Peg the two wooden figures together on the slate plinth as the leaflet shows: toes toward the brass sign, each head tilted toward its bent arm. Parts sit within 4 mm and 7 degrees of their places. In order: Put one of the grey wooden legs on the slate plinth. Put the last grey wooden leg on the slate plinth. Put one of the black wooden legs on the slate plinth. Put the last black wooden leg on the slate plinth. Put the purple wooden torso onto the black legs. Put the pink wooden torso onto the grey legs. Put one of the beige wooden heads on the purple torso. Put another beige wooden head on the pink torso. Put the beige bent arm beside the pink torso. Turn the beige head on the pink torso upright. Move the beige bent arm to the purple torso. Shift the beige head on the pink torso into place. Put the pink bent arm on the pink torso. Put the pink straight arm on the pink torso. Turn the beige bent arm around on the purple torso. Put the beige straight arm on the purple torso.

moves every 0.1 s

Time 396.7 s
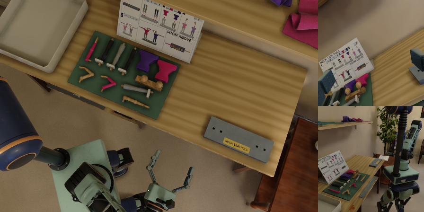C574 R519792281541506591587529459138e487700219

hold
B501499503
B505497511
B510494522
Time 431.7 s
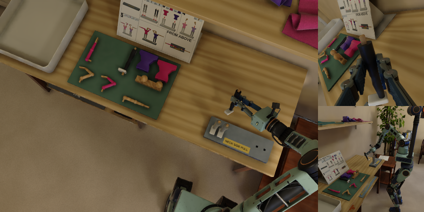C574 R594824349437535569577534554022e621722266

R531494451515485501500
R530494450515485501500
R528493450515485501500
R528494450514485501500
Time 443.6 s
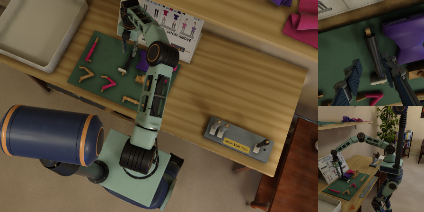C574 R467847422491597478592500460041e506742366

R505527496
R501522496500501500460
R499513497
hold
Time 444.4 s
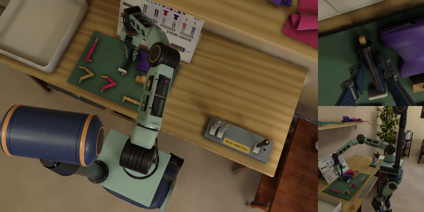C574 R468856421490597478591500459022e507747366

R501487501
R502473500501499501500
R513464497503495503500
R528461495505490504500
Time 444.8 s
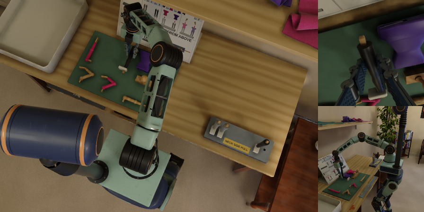C574 R471846420490597480593502463022e510739363

R540459493506486506500
R546459491507483507500
R549463487509482508500
R550468482510481508500
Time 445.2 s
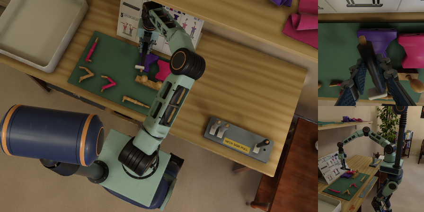C574 R490829416485598489598514487022e528725349

R551474475512480508500
R550480470513480509500
R548485465514479509500
R547490462515479509500
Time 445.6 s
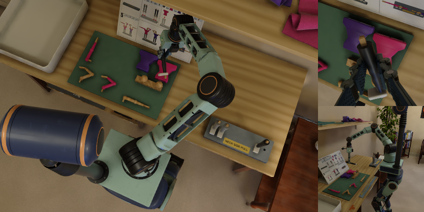C574 R512820403475597503595524522022e549719323

R545493459515480510500
R543496459515481510500
R535499466513484508500
R525500474509487505500
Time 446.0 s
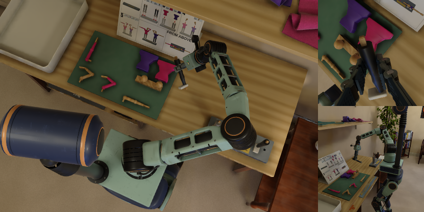C574 R530818385461591515581526553022e565726292

R513500486504493503500
R504501496501498501500
hold
R500500500
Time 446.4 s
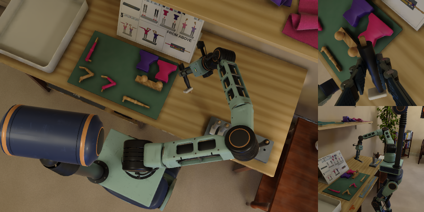C574 R533818382458589516577526559022e567730287

hold
B500498500
B500495500
B500491500
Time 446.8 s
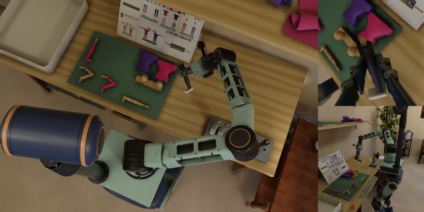C574 R534818381458589516577526559022e568730287

B500487500
B500484500
B500480500
B500477500
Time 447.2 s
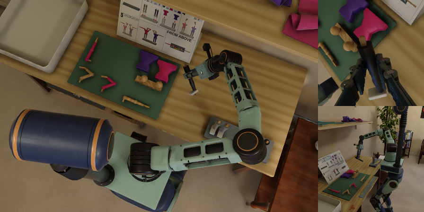C574 R540818379458589516577526558022e574730284

B500474500
B500473501
B500470501
B500467500
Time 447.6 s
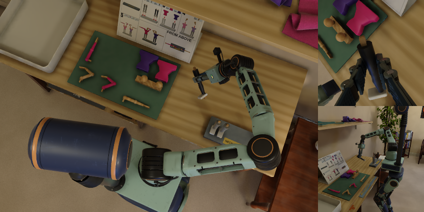C574 R551818374458589516577526559022e585730279

B500465500
B499465500
B499463500
R500500500 B500462500
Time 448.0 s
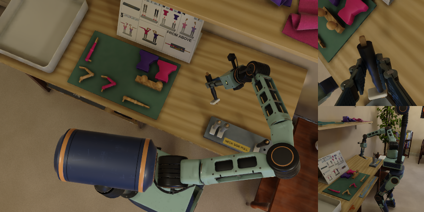C574 R566818367458589516577526559022e599730273

B500462501
B500462501
B500462500
B500462500
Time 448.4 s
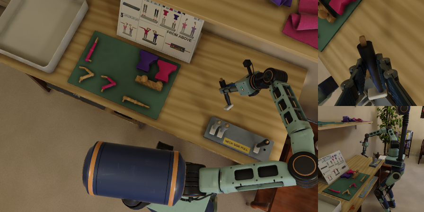C574 R581818361458589516577526559022e615730266

B500463500
B500465500
B500467500
B500469501
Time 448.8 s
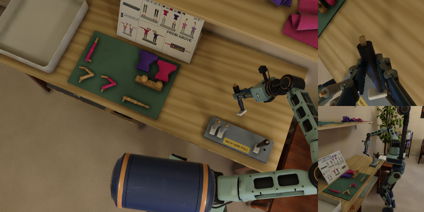C574 R595818355458589516577526559022e629730260

B500471501
B500473500
B500476500
B500479500
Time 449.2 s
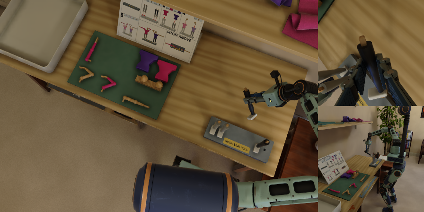C574 R606818350458589516577526559022e640730255

B500483500
B499486500
B499489500
B500493500
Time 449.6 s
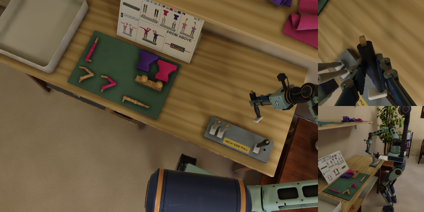C574 R612818347458589516577526559022e646730253

B501497500
hold
hold
hold
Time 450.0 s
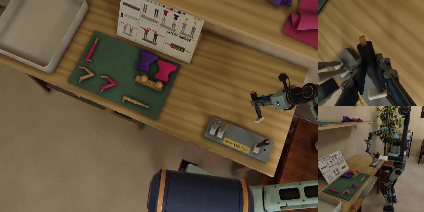C574 R613818347458589516577526559022e647730253

R509500491503495502500
R519500480507491504500
R528501470511488507500
R533501463514485509500
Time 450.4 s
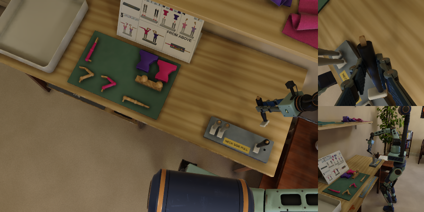C574 R620818339451585519568523570022e650737241

R535501459516483510500
R535501456517484511500
R531500454517485513500
R524499453517487516500
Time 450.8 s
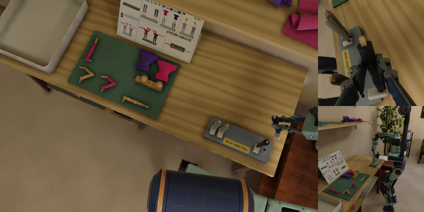C574 R635818320433570526546512588022e651758221

R511498457517491518500
R498498463516495520500
R487497469513499521500
R483498475511501521500
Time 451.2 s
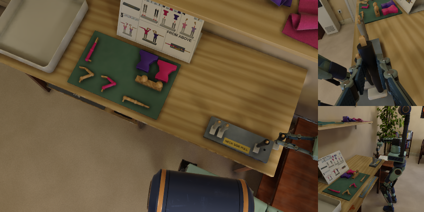C574 R635817303415541534538501593022e646777208

R486504483508501515500
R492510491504500508500
R496508496501500504500
hold
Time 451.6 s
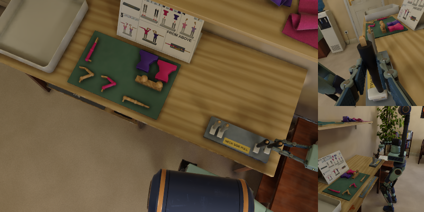C574 R631820298411524538539500592022e641787203

hold
hold
R502510500498501498500
R504519499496502497500
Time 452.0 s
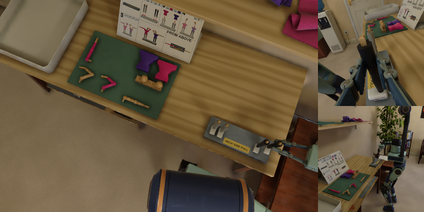C574 R631822298411526538539501592022e641787203

R503520499
R501517500
R500513500
R500509500
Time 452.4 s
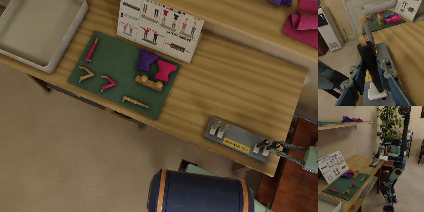C574 R632829297412528538541502591022e641789204

R499506500
R499505500
R500505500
R500505500
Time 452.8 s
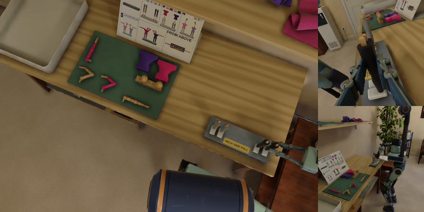C574 R632832297412528539541502591022e641790204

R500503500
hold
hold
R500505500
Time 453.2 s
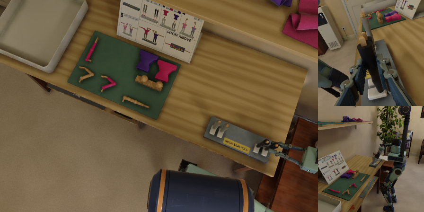C574 R632833297412528538541502591022e641791205

R500509500
hold
R500501500500501500518
hold
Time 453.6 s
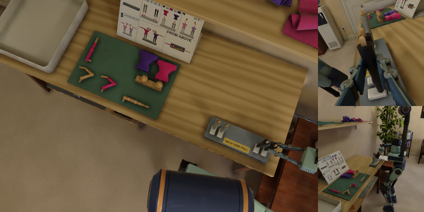C574 R632835297412528539541502591024e641792205

hold
hold
R502499499
R512496495
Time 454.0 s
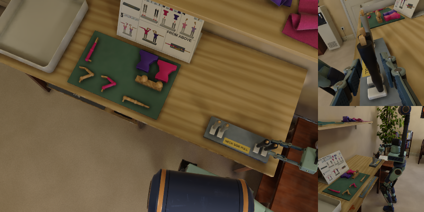C574 R632835297412528539541502591040e641792205

R522491491500499499500
R519479495500495494500
R510467502500490488500
R495458513500485482500
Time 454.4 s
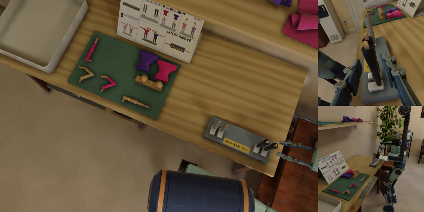C574 R639826295413536533535499594040e645783208

R483456521501482479503
R476464527502480478500
R475476531502480479508
R475488534503480480500
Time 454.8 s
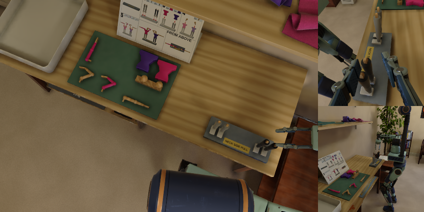C574 R630810307423563509504491599049e651763220

R476497534504480482510
R480502529504483486500
R485504524503487489500
R492503512502494494500
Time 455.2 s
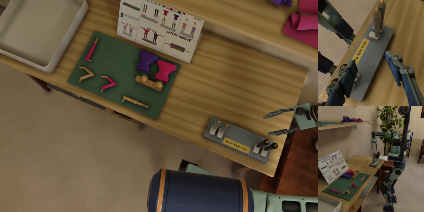C574 R622810320439579493475489596059e654755238

hold
hold
hold
R500500501
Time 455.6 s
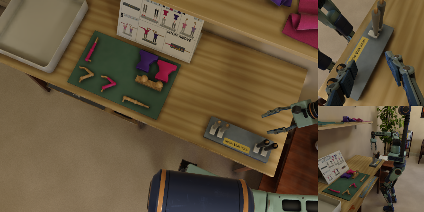C574 R621810321441580493473488596059e654754239

B500502500
B500504500
B500507500
B500510500
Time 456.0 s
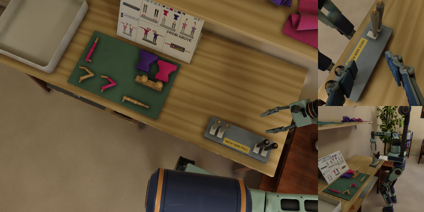C574 R620810322441580494474488596059e652755240

B500513500
B500515500
B500518501
B500521501
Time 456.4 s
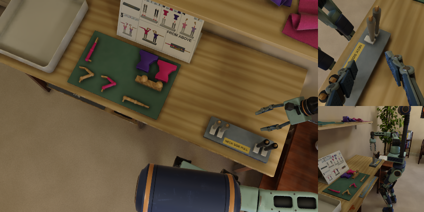C574 R614810324441580494474488596059e646755242

B500524500
B500525500
B500527500
B500529501
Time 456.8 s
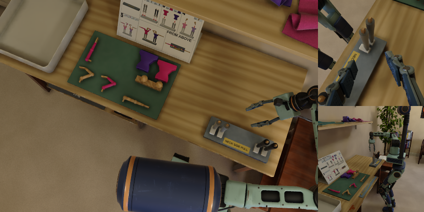C574 R603810329441580494474488596059e636755247

B500531501
B500533501
B500534500
B500536500
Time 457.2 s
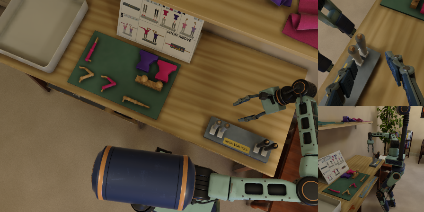C574 R590810335441580493473488596059e623755253

B500537500
B500538501
B500538501
B500539501
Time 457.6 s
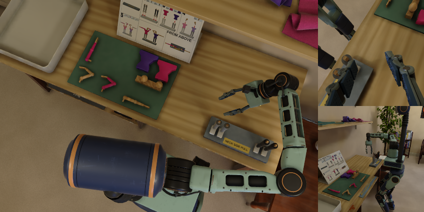C574 R574810341441580493473488596059e607755259

B500539500
B500539500
B500539501
B500539501
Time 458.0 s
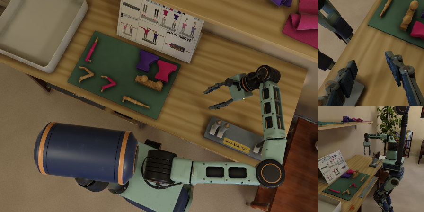C574 R558810348441580493473488596059e592755266

B500539501
B499537501
B499536500
B500535500
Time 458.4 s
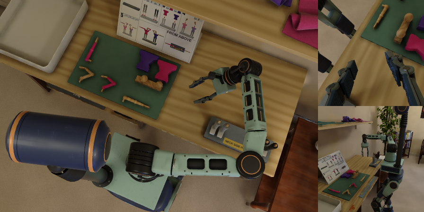C574 R543810355441580493473488595059e576755273

B500534501
B500532501
B500530500
B500528500
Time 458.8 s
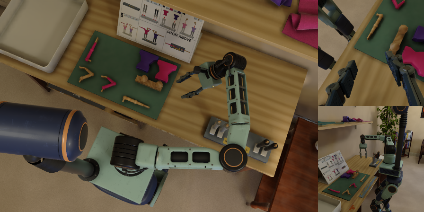C574 R529810360441580493473488595059e563754278

B500527500
B500524501
B500522501
B500519500
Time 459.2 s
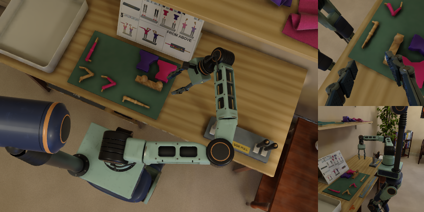C574 R519810365441580493472488595059e553754283

B500517500
B500514500
B500511500
B500508500
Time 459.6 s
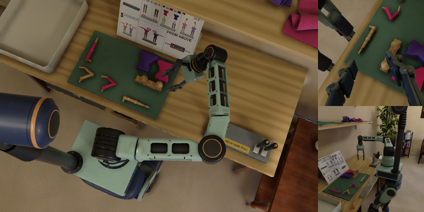C574 R513810367441580493472488595059e547754285

B500505500
B500503500
hold
hold
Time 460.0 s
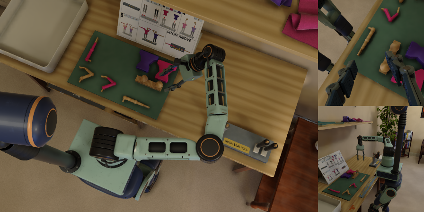C574 R512810368441580493472488595059e546754286

R493504509501495496507
R486508520502489491515
R478514530503484487500
R473519535505480484513
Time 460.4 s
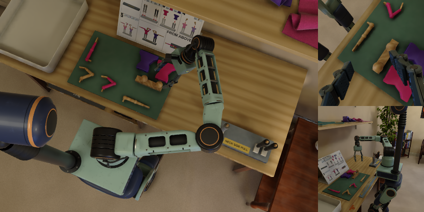C574 R507814375452587487457490590074e545752298

R471524537507478484500
R470528537508476485500
R470532535509475486500
R470536533510475488500e485508545
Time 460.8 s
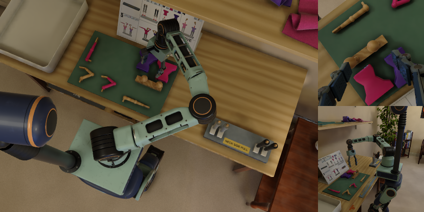C574 R494826392479596484426495568082e540750322

R471539530511476489500e485513540
R475539527510478491500
R482535517507485494500
R492528508504493497500
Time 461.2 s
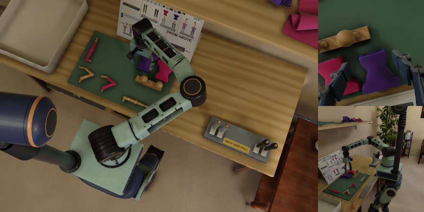C574 R483842403496600492409500541082e533755338

R498516502
hold
hold
hold
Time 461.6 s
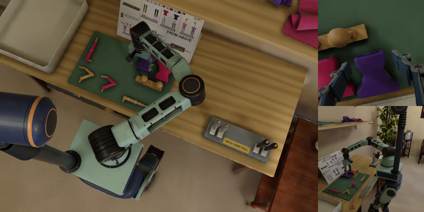C574 R482846404497600493408500539082e533757339

hold
R503512501
R505523502500501500500
R503525502e500515502
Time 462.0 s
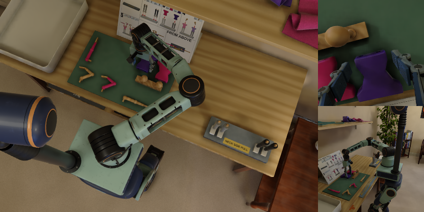C574 R483851404497600493408500540082e533759339

R500522500500501500460e499514503
R500513499501500499460e500509501
R500504500501500500460e500501500
R500500500500500500460e500500500
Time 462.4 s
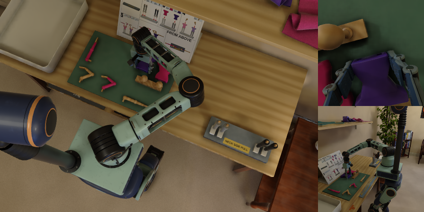C574 R484857404497600494408500540066e533763340

R500500500500500500490
R500500500500500500490
R500498500500500500490
R500487500
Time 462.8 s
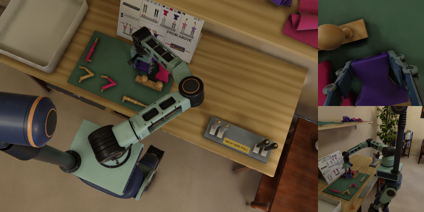C574 R484857404497600493408500540066e533763340

R503474499501500499500
R516467494505499494500
R529465489509498490500e511469472
R540463484513497486500e513465460
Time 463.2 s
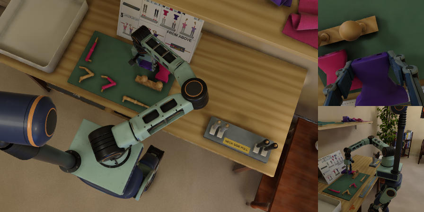C574 R490843402506600501408505539066e536752332

R547464482515496483500e511462453
R550465480515496482500e508463448
R550467480515496482500e505468445
R552471479515496482500e503475441
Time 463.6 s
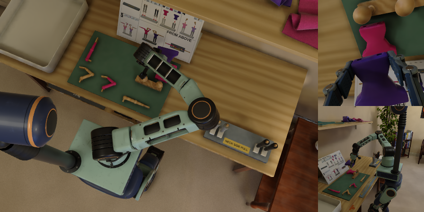C574 R511828393531592525409520536066e540737309

R553474478514496484500e501483437
R555478477512497487500e497489434
R555483476511498489500e494497433
R556489474509498490500e491504433
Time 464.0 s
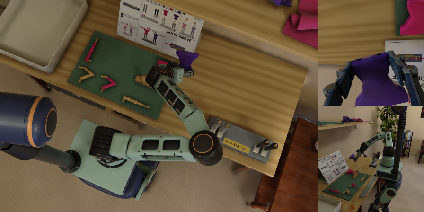C574 R535818382546577543412532536066e539732280

R556494473507498492500e488508436
R556500473505498495500e485509442
R555504472504498497500e483509450
R554506470504499499500e482508457
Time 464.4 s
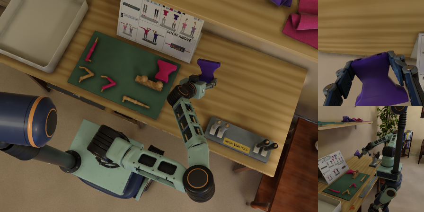C574 R559818370551569551414536535066e533735254

R554507468504499499500e482506463
R552506466506499500500e481506467
R550503464508499500500e480505469
R548499460510498500500e479503472
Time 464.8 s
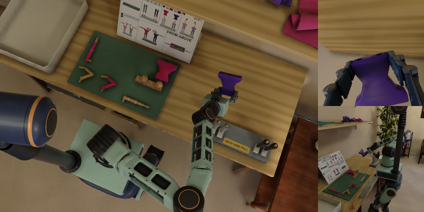C574 R582820355549565558413534537066e524737239

R546496457512498500500
R543493455515498501500
R540491455517498501500
R537488454519499500500
